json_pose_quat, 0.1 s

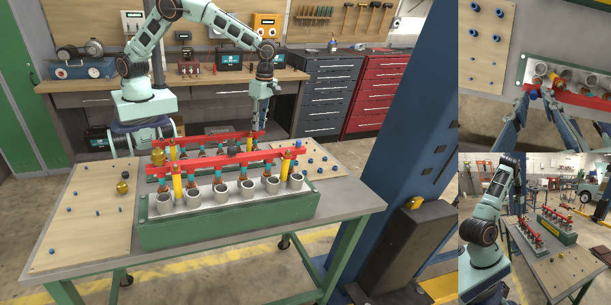R 488 373 155, -1 0 -100, 22 -97 0, 27. Base. Camera 1176 -174 567, -72 43 -54, 50 87 3
{"arm": {"position": [0.488, 0.373, 0.155], "rotation": [0.000, 0.994, 0.113, -0.005], "gripper": 0.027}, "base": [0.000, 0.000, 0.000]}

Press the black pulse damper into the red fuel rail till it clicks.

{"arm": {"position": [0.488, 0.374, 0.155]}}
